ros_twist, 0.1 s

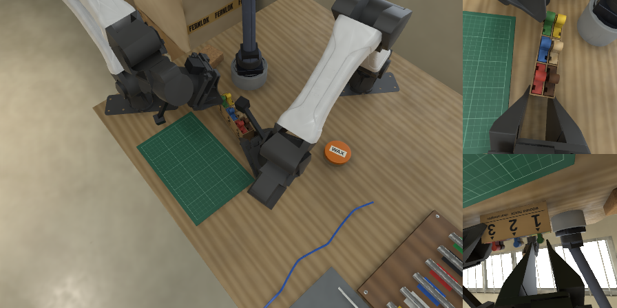R 132 -93 79, -33 77 -55, -92 -40 -1, 23. L 216 -26 29, -56 -28 -78, -44 90 -1, 32. Camera 594 -69 647, -48 0 -88, 7 100 -4

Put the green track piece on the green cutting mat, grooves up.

right_twist: {linear: {x: -0.006, y: 0.029, z: -0.029}, angular: {x: -0.09, y: 0.04, z: 0.02}}
right_gripper: {position: 0.023}
left_twist: {linear: {x: 0.000, y: 0.000, z: 0.000}, angular: {x: 0.00, y: 0.00, z: 0.00}}
left_gripper: {position: 0.031}
